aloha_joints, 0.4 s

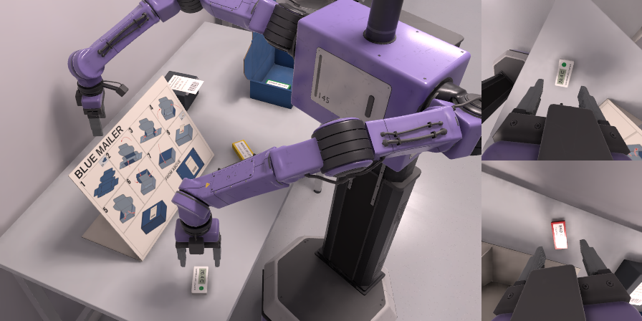R joints 122 75 30 73 -54 -73 48, 467 -608 127, 4 -4 -100, -59 -81 1, 70. L joints 104 -17 37 62 -31 -62 123, 524 -61 87, 5 5 -100, 74 -67 0, 70. Torso joints 828. Base. Camera 865 468 1060, -46 -52 -72, -74 67 0
[1.807, -0.298, 0.647, 1.082, -0.534, -1.083, 2.140, 0.74, 2.123, 1.305, 0.526, 1.281, -0.945, -1.282, 0.834, 0.74, 0.828, 0.000, 0.000, 0.000]

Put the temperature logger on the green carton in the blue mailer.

[1.808, -0.297, 0.647, 1.083, -0.534, -1.082, 2.140, 0.74, 1.997, 1.249, 0.508, 1.242, -0.925, -1.112, 0.816, 0.74, 0.828, 0.000, 0.000, 0.000]
